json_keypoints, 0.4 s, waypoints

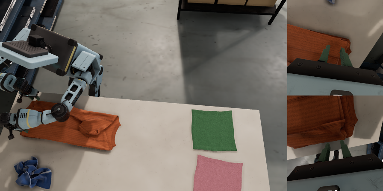R 353 -49 973, -1 -1 -100, 34 -94 0, 33. L 579 33 973, -1 -1 -100, 33 -94 1, 33. Base. Camera 641 1005 2418, -40 -22 -89, -44 90 -3
{"right": {"points": [354.0, -47.6, 1093.1, 343.7, -23.5, 973.0, 361.8, -73.7, 973.3]}, "left": {"points": [580.3, 34.6, 1092.5, 588.2, 8.5, 972.7, 570.6, 58.4, 972.3]}, "base": [0.0, 0.0, 0.000]}

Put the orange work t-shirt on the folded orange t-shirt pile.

{"right": {"points": [354.1, -47.0, 1093.0, 343.7, -23.1, 972.8, 361.8, -73.3, 973.1]}, "left": {"points": [580.5, 35.3, 1092.4, 588.2, 9.1, 972.6, 570.6, 59.0, 972.2]}, "base": [-9.4, 26.0, 0.000]}
